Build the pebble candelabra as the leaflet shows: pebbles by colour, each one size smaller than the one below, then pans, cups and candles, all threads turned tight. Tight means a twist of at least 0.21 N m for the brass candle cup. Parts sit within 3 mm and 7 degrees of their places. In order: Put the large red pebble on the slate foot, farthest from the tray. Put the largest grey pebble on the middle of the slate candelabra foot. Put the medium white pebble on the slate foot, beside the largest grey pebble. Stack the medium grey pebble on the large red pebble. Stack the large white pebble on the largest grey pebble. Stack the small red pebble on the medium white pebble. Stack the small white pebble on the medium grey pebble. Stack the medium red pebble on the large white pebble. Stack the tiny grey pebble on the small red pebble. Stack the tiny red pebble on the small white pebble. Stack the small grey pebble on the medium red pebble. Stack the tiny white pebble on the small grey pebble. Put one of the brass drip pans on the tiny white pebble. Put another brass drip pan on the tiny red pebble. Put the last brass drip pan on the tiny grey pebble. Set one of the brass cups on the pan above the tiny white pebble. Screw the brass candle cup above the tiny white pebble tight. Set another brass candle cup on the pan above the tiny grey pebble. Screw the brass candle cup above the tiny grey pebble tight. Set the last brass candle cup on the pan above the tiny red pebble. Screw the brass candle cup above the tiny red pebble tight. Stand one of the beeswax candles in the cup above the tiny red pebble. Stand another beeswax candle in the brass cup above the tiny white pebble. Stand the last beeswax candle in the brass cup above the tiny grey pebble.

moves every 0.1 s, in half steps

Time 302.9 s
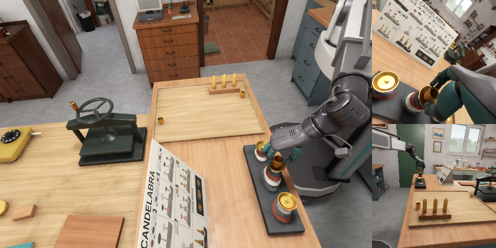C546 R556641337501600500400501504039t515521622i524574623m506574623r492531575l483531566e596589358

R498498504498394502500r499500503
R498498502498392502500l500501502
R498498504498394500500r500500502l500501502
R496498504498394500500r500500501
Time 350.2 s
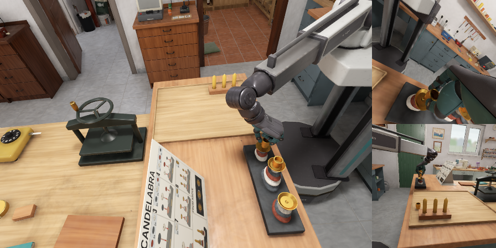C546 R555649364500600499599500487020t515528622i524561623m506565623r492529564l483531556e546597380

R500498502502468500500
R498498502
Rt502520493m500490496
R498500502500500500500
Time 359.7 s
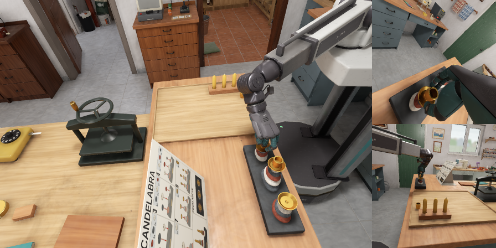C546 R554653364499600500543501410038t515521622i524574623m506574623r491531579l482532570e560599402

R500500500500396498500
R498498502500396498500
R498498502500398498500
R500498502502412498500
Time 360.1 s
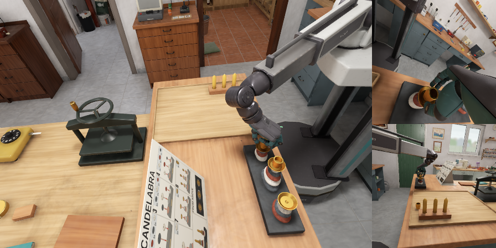C546 R554653364499600499596501471038t515521622i524574623m506574623r491531579l482532570e547600387

R500498500502430498500
R498498502502458498500
hold
hold
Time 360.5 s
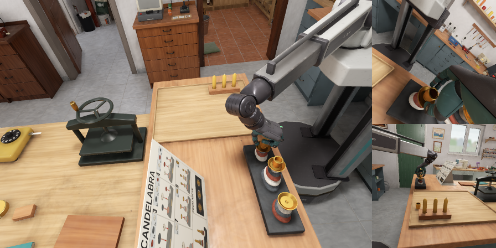C546 R555653364500600500600500496038t515521622i524574623m506574623r491531579l482532570e546600378

R500500500t500501500i500499500m500499500
R502500500t500504500i500495500m500495500
Rt500508500i500492500m500492500
R500498502500502500500t500510500i500495500m500493500
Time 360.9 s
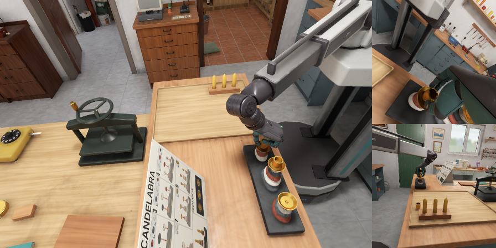C546 R555653364500600500600500496028t515525622i524568623m506568623r491531579l482532570e546600377

R498498502500514500500t500499500i500494500m500495500
R498500502500534500500t500503499i500498500m500499500
R498500504500566500500t502516494i499492498m499494497r500499497l501500498
R498500504498592500500t503528489i498487496m499488494r501499496l502499496
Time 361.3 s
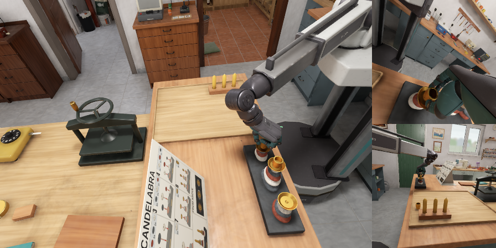C546 R555653364500600501592500462022t514528621i524565623m506563622r491531577l482532569e547600384

R500498504498606500500t506537482i497481493m499483492r501499496
R500498502498608500500i497480494r500499496l502499496
R500498502498608500500t507537482i497480494r500499496l501499496
R500498502498610500500r500499496l501499496
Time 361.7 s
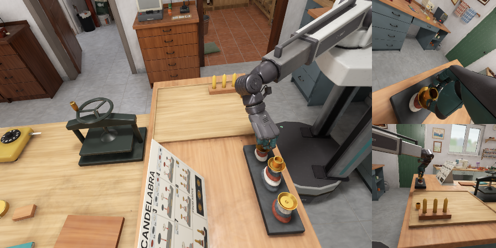C546 R554653364501600501538500408019t513529621i525563623m506562621r492530573l484530563e558599401

R500498504498610502500t507534484i496482494m500486494r500499496l501500496
R500498504498608502500t508531486i496484495m500487495r500499496
R502498502500608502500t508527489i497486496m500489496r500499496l500500498
R502498502500608502500t507524491i497487496m500490496r500499496l500500498
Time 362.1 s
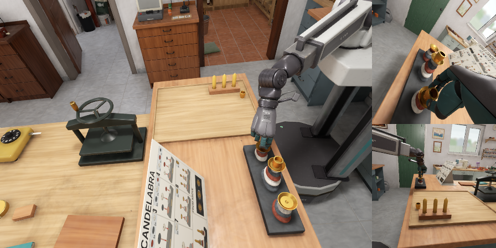C546 R554653364501600501460501408020t513529621i524564623m506563622r492528569l484530559e578599407

R502498502500604502500t507522492i497488497m500491496r500499496
R502498502498600502500t506520493i498489497m500492497r500500496l500501499
R502498500500600502500t506519494i498488497l500501499
R502498500500602502500t506520493
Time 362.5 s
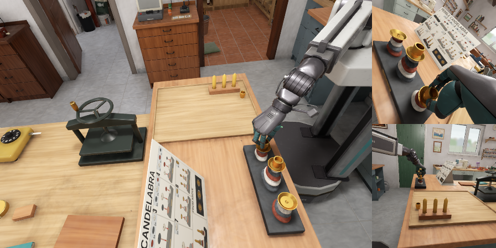C546 R554653365501600500409501459020t514529622i524565623m506564622r492528566l483531557e593599400

R502500500502604502500t506521492i498486496m499490496r500501497
R502500498502608502500
R500498498502608500500t505522492i497485496
R500498498502610500500t505525490i497484495m500488495
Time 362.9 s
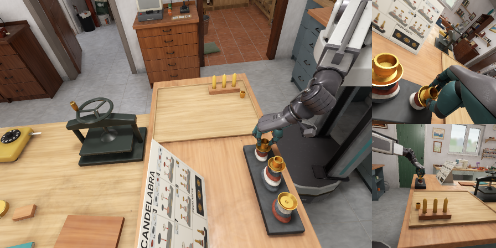C546 R555653365501600499407501536020t515529621i524565623m505563622r492529564l483531557e596599382

R500498498502608500500i497483495
R500498498502608500500
R498498500502610498500
R498500500502608498500
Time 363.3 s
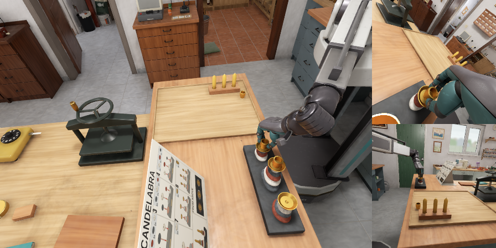C546 R555653365500600499461501592020t515529622i524565623m506563622r492529564l483531557e586600363

R498498500502588498500
R498498500500560498500
R498498500500532498500t505524490i497484495m500489495
hold
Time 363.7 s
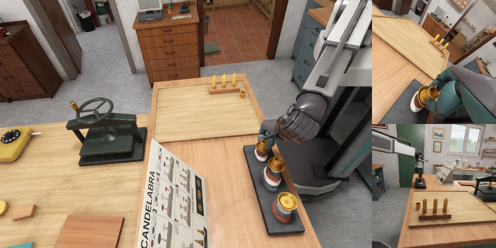C546 R555653364500600500498500600020t516529622i524566623m506563622r492529564l483531557e575600357

hold
Rt503521492i498485496m500490496
R498498502500496500500t501510497i499493498m500496498r500500499
R498498502500490500500t499500500i501500500m500501500r500500499
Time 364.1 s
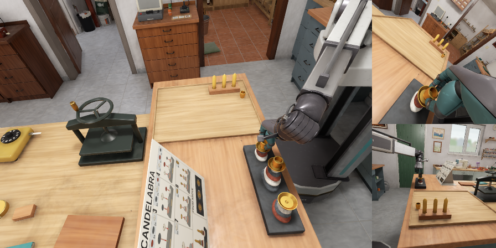C546 R555653364500600500496500600021t516529622i523566623m506563622r492529564l483531557e574600357

R498498502500484500500t500499500i500501500r499500500
R498498502500470500500m500501500r499500500
R498500502500450500500t500500499i499501500r500500499
R498500502500426500500t500499500i500501500m500501500r500500499
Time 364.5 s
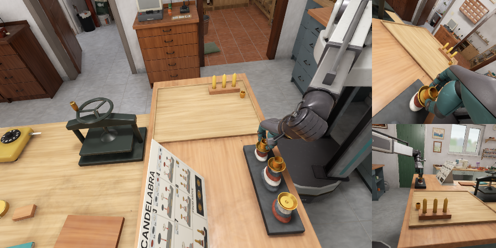C546 R555653364500600500468500595025t516527622i523568623m506566622r492529565l483531557e580600359

R498500502500406500500t499494500i500505500m500506500r500500502l500500502
R498498502500398500500t499493500i500507500m500509500r500500505
R498498504498396502500t499495500i500505500m500508500r499501509l500500508
R500500504498398502500i500501500m500503500l500500508
